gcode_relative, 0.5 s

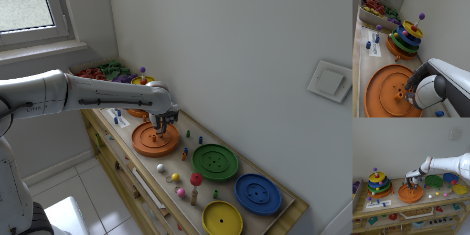R 585 160 66, 1 0 -100, 70 71 0, 4, tips 21 53 176, 33 76 177, 8 80 177, -15 61 79, -31 60 72. Base. Camera 215 -412 663, 49 62 -61, 79 -61 2

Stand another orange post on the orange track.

G91 G1 X0.0 Y-0.3 Z-5.9 A0.0 B0.0 C0.0 S0.0
M100 (thumb) 1.0 -10.3 3.4
M100 (index) 0.4 2.3 0.6
M100 (middle) 0.4 6.2 2.6
